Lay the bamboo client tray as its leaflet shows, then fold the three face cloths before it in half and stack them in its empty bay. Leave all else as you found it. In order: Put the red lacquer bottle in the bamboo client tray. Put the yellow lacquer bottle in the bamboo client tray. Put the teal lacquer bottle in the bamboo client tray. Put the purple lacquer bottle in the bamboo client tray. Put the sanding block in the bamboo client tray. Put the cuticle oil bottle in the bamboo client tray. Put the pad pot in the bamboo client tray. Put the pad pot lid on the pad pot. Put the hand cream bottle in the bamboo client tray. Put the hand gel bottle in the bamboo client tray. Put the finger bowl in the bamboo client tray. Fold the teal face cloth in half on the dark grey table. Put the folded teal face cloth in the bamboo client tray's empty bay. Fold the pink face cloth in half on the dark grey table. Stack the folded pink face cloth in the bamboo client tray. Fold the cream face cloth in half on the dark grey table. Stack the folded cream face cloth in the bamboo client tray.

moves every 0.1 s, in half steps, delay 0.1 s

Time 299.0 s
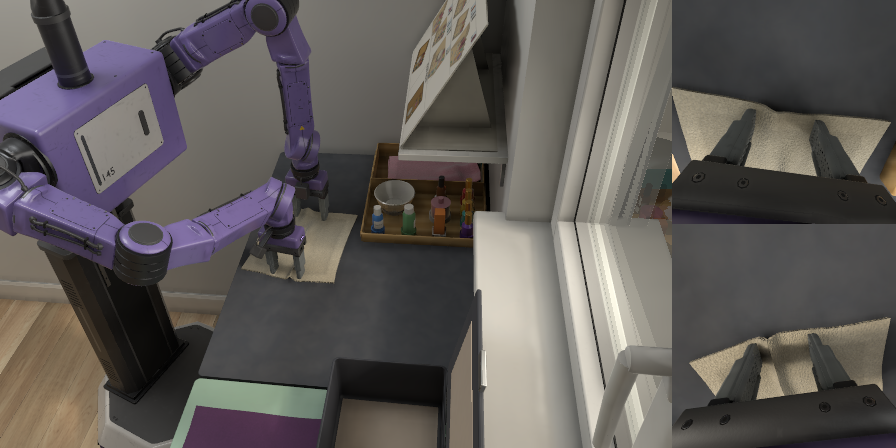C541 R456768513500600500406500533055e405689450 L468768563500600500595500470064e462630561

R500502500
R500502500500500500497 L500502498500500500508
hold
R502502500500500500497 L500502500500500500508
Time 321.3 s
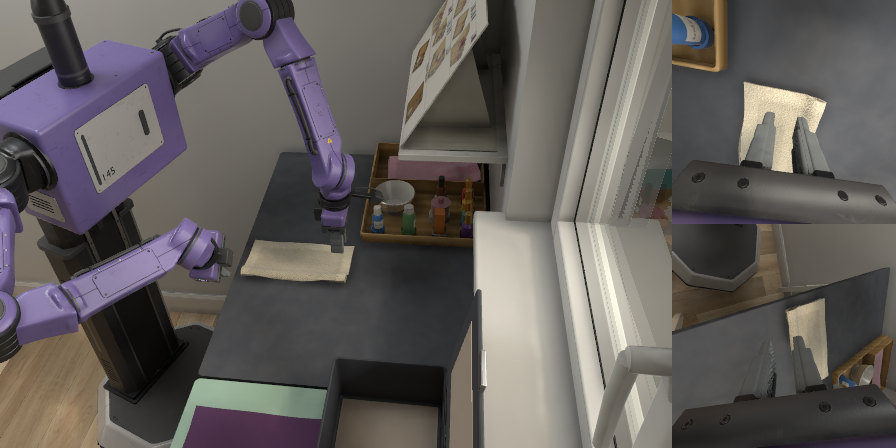C541 R427738490509582556513443581023e359680405 L487752516499600503483502401023e459629554

hold
L500500500
hold
hold
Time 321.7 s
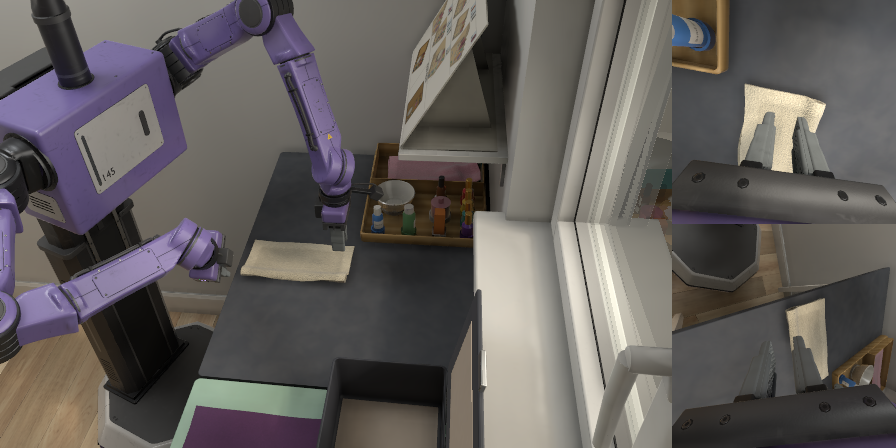C541 R427738490509582556513443581023e359680405 L487752516500600500484500401023e459628555

L500518500500502500540
L502538500500502500540
L502554500500500500538
L504556500
L502548500
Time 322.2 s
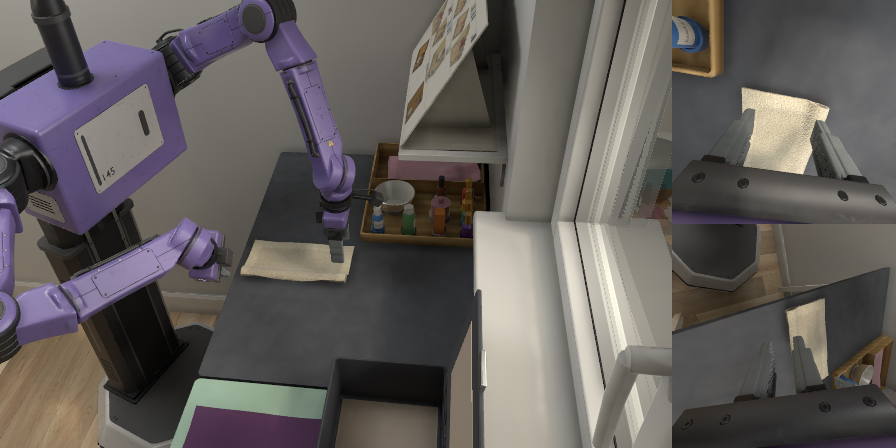C541 R427738490509582556513443581023e359680405 L487757516500600500483500401070e460632554

L500538500
L500532500
L498528500
L500518500
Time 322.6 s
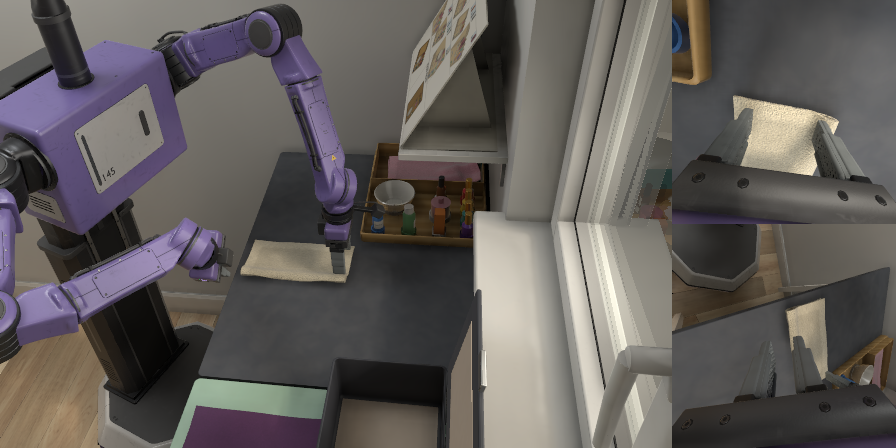C541 R427738490509582556513443581023e359680405 L488765517500600500484500401070e462638551

L500508500
L500502500
hold
hold
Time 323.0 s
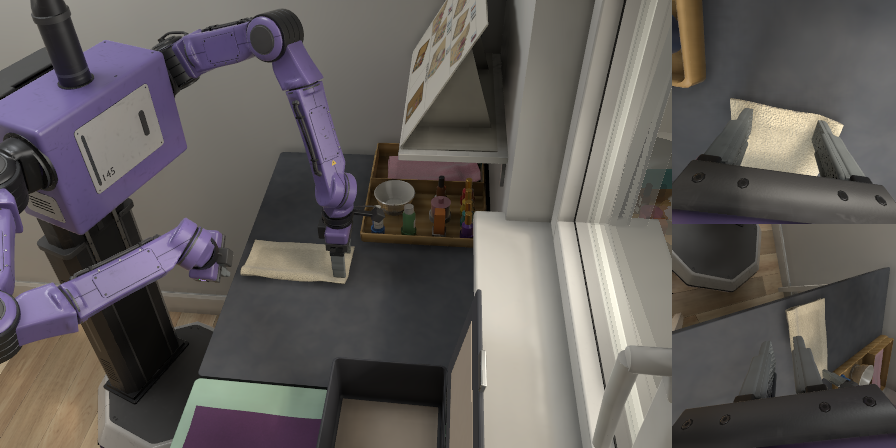C541 R427738490509582556513443581023e359680405 L488767517500600500484500401070e463640551

L500502500500500500497
L500502500500500500508
L500502500500500500497
hold
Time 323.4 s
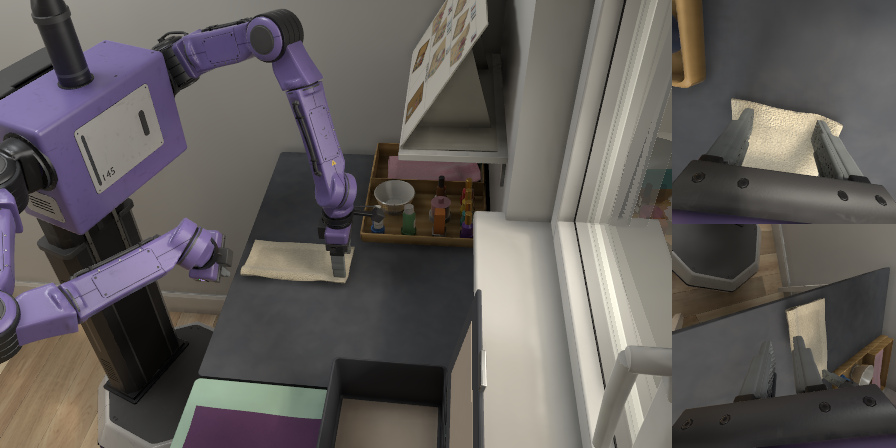C541 R427738490509582556513443581023e359680405 L488767517500600500484500401068e463640550

L500502500500500500497
hold
L500500500500500500497
hold
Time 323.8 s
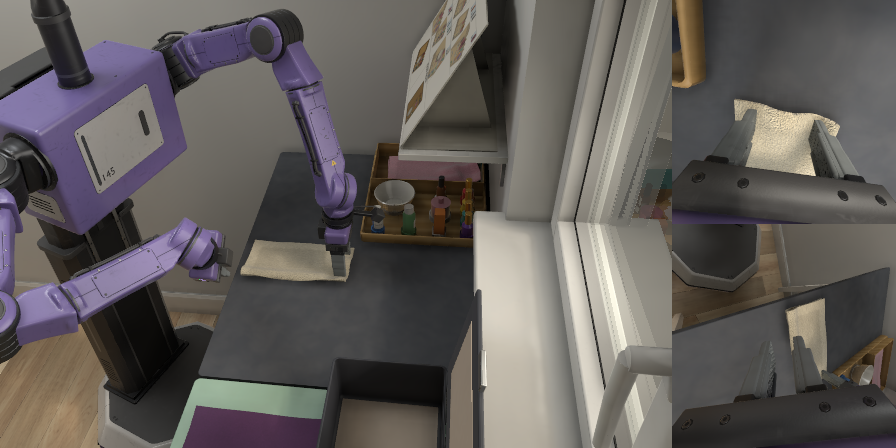C541 R427738490509582556513443581023e359680405 L488768517500600500484500401059e463640550

L500502498500500500497
hold
L500502500500500500497
hold
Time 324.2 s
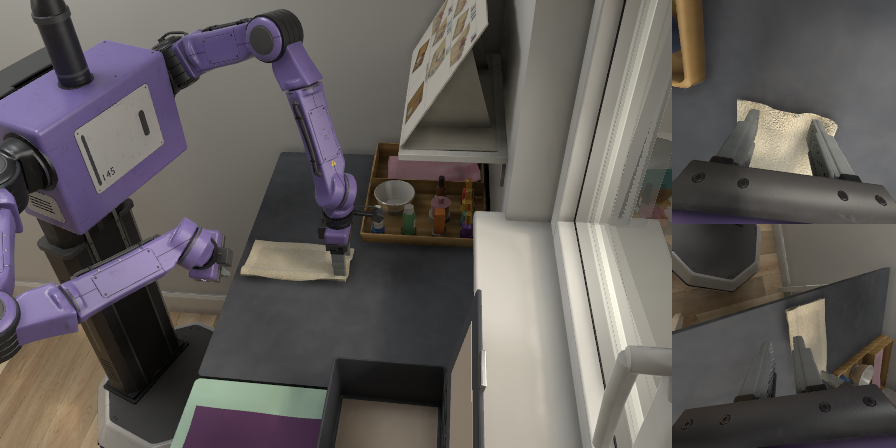C541 R427738490509582556513443581023e359680405 L488768516500600500484500401054e463640550

L500502500500500500497
hold
L500500500500500500497
hold
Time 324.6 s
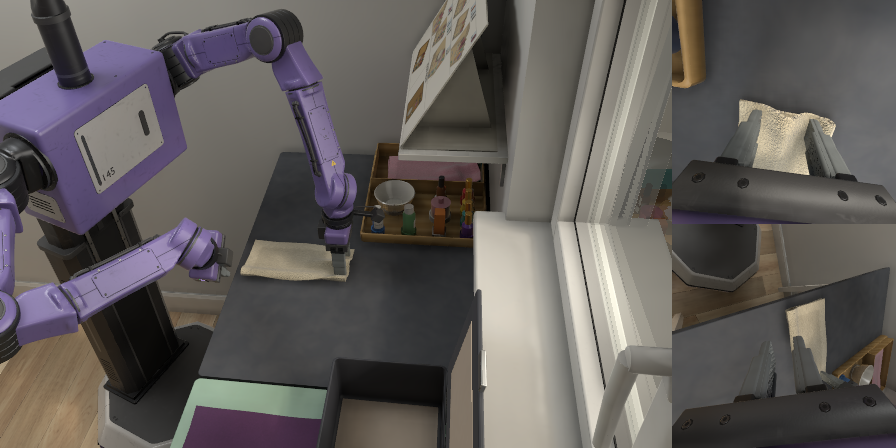C541 R427738490509582556513443581023e359680405 L488768517500600500484500401049e463640550

L500502500500500500497
hold
L500502500500500500497
hold
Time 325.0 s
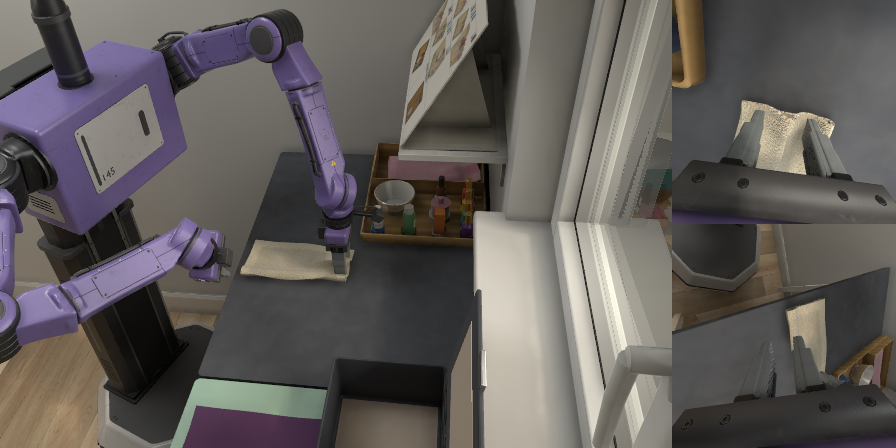C541 R427738490509582556513443581023e359680405 L488768516500600500484500401043e463640550

L500502500500500500497
hold
L500502500500500500497
hold
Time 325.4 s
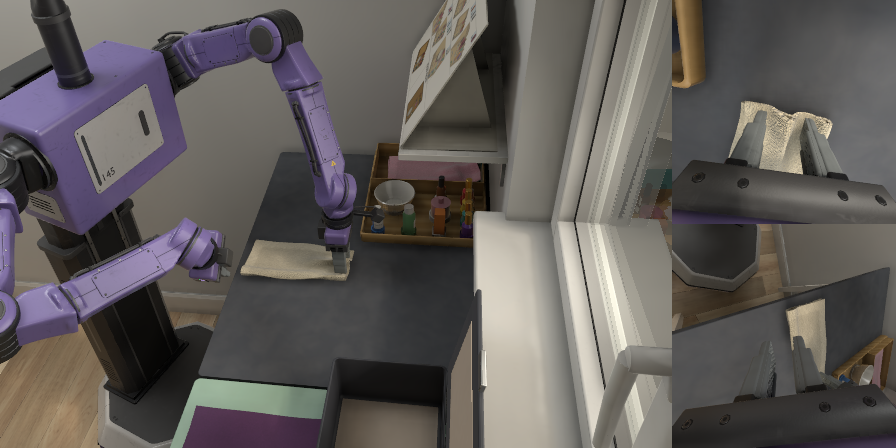C541 R427738490509582556513443581023e359680405 L488768516500600500483500401038e463640550

L500500500500500500497
hold
L500502500500500502497
hold
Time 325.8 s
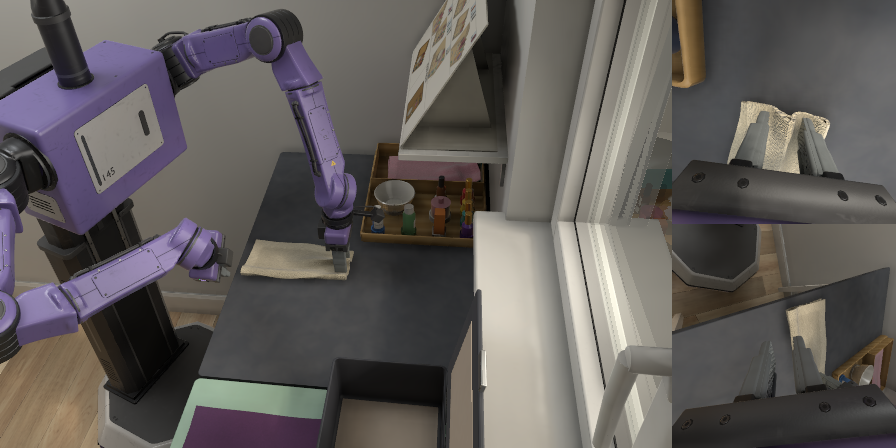C541 R427738490509582556513443581023e359680405 L488767516500600500483500401032e463640550

L500502500500500500497
hold
L500502502500500500497
hold
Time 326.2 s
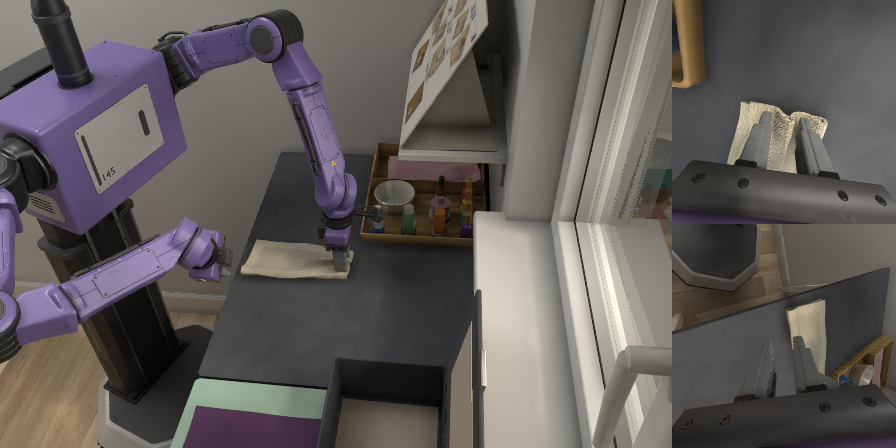C541 R427738490509582556513443581023e359680405 L488767516500600500483500401027e463640550

L500502502500500500497
hold
L500500500500500500497
hold
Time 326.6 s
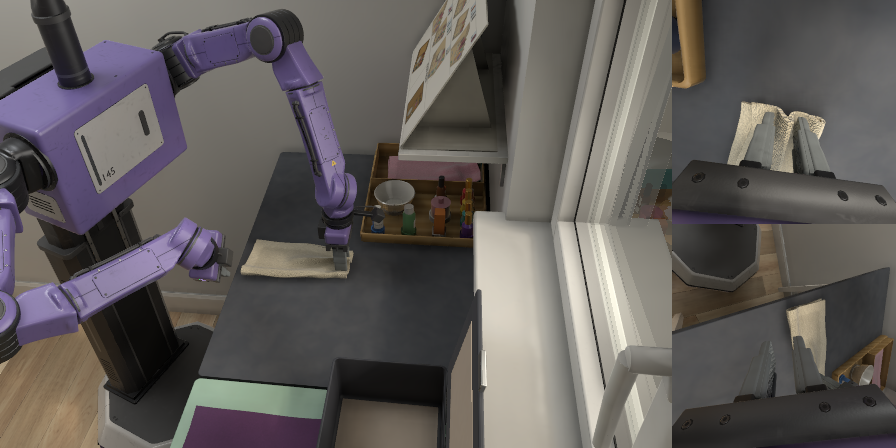C541 R427738490509582556513443581023e359680405 L488767517500600500483500401022e463640550

L500502500500500500497
L500502500
L500502500500500500497
hold
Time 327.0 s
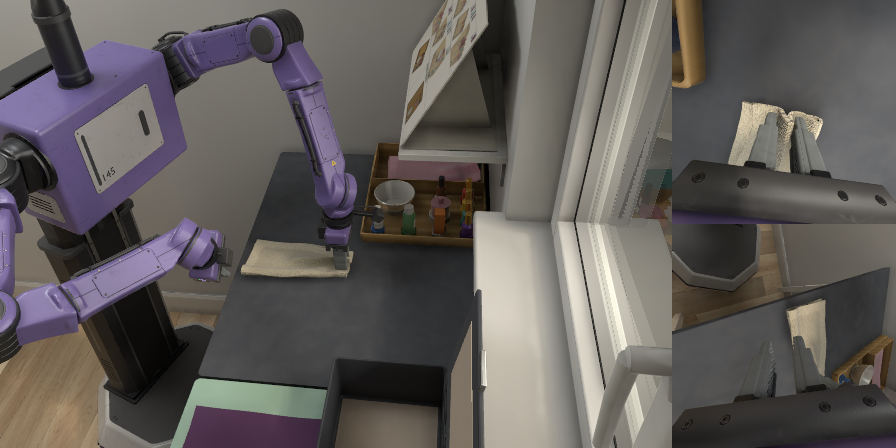C541 R427738490509582556513443581023e359680405 L488767517500600500483500401017e463640550

L500502500500500500497
hold
L500502500500500500497
hold
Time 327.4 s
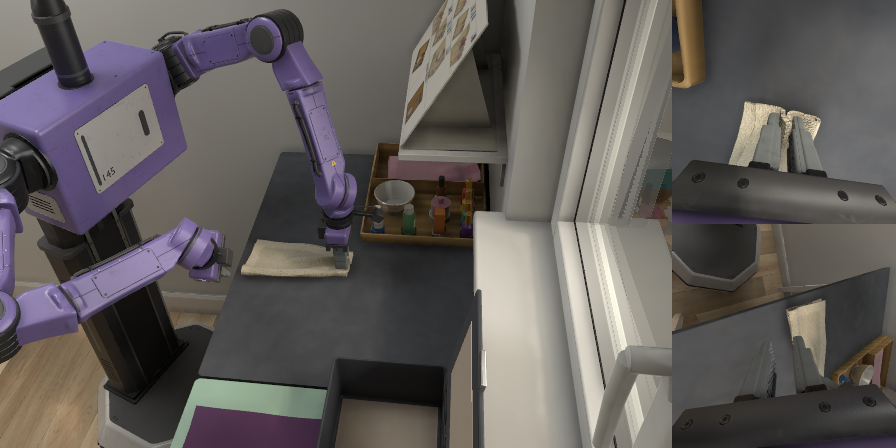C541 R427738490509582556513443581023e359680405 L488767517500600500483500401012e463640550

L500502500500500500497
hold
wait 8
L500500500500500500497
L500496500
